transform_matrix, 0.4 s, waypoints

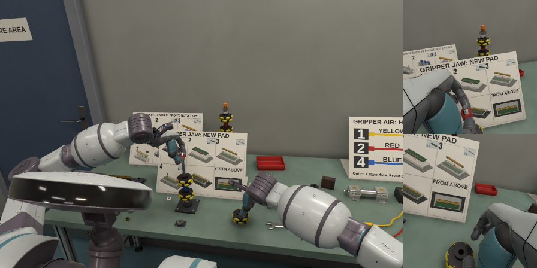R 673 -246 67, 8 33 -94, 98 -21 1, 20, tips 24 30 133, 25 87 135, 9 54 93. L 732 9 240, 7 -41 -91, -99 -13 -2, 7, tips 24 -38 133, 27 -75 135, 9 -56 79. Base. Camera -213 -333 798, 88 24 -41, 23 -97 -6
right matrix: 0.196 0.977 0.084 0.673 0.918 -0.213 0.335 -0.246 0.345 0.012 -0.939 0.067; gripper: 0.020; thumb: 0.024 0.030 0.133; index: 0.025 0.087 0.135; middle: 0.009 0.054 0.093
left matrix: 0.107 -0.992 0.069 0.732 -0.902 -0.126 -0.413 0.009 0.418 -0.018 -0.908 0.240; gripper: 0.007; thumb: 0.024 -0.038 0.133; index: 0.027 -0.075 0.135; middle: 0.009 -0.056 0.079
base: 0.000 0.000 0.000

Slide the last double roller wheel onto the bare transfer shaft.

right matrix: 0.196 0.977 0.084 0.681 0.918 -0.213 0.334 -0.229 0.344 0.011 -0.939 0.042; gripper: 0.015; thumb: 0.024 0.035 0.133; index: 0.025 0.082 0.135
left matrix: 0.107 -0.992 0.067 0.732 -0.902 -0.126 -0.414 0.009 0.419 -0.016 -0.908 0.187; gripper: 0.000; thumb: 0.025 -0.045 0.131; index: 0.028 -0.069 0.133
